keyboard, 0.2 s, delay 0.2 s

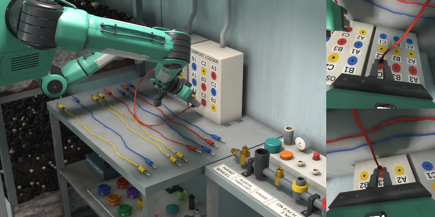R 97 870 1922, 59 71 38, -54 0 84, 14. L 12 739 2050, 59 71 38, -54 1 84, 13. Base. Camera 1800, -1 42 91, 100 3 0

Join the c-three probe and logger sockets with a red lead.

R> d11 w7 x14 L> d11 w7 x13
